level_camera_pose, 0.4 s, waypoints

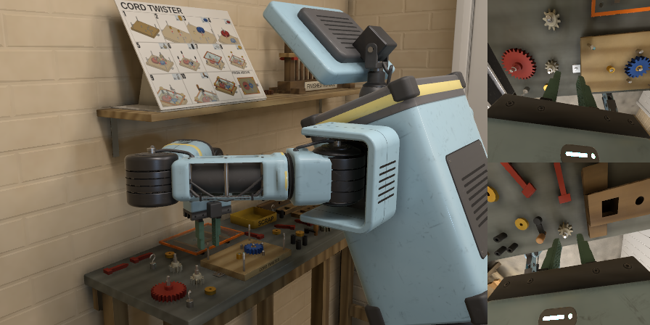R 262 470 1504, 0 100 0, 63 -1 78, 31. L -94 448 1167, 0 100 0, 84 0 55, 31. Base. Camera 540, 0 21 98, 100 1 0
R565617626500600500563499578031 L477612542500600500584500555031 B500500500

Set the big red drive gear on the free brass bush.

R565618626501600500563499578031 L456616520500600500564500577031
